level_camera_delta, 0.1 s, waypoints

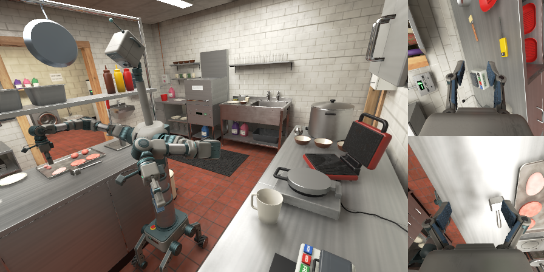R -1062 522 1080, 0 100 1, -72 0 70, 96. L -162 391 455, 39 57 -72, -28 82 50, 46. Base. Camera 716, -2 35 94, 100 7 0

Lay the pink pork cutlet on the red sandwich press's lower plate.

R492503509500499500492 L501500500 B500501500
